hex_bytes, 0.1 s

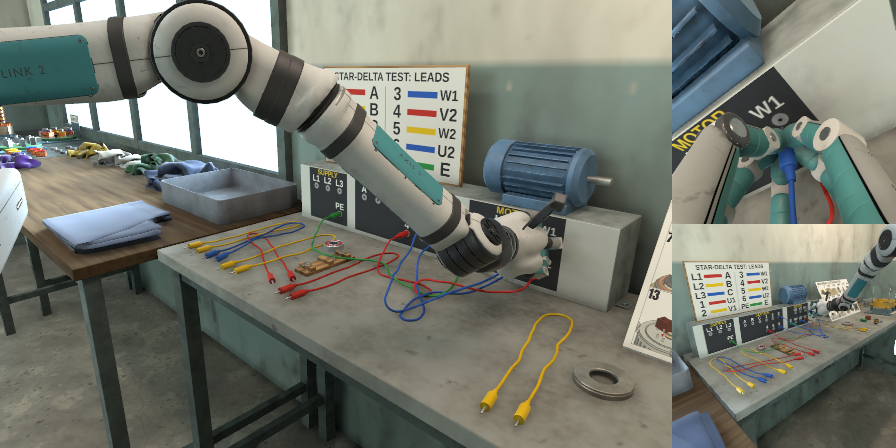R 344 301 798, 67 27 69, -19 96 -19, 7, tips 0 -9 142, 10 -3 145, 9 9 143, -9 9 143, -10 -3 146. Camera 403, 0 31 95, 100 1 0

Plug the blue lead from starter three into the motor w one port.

8027F5821800800800F22800800800800800800800800800800800800800800800
